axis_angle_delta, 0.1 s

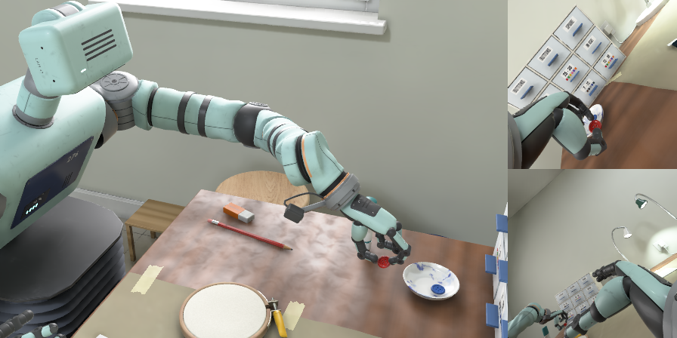R 450 -340 126, 43 90 9, 81 -43 41, 81, tips 13 -10 103, 18 89 104, 3 90 105. L 795 11 43, 29 0 -96, -94 18 -28, 9, tips 14 -24 91, 15 -53 92, 5 -38 53. Camera 829 -667 571, -30 82 -49, 94 35 0

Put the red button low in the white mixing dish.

right position: 0.0 0.0 0.0
left position: 2.4 0.3 0.0; rotation: -0.12 -0.19 0.97 6.7; gripper: 0.0; thumb: 0.0 -0.6 -0.2; index: 0.1 0.6 -0.2; middle: 0.0 0.0 0.0
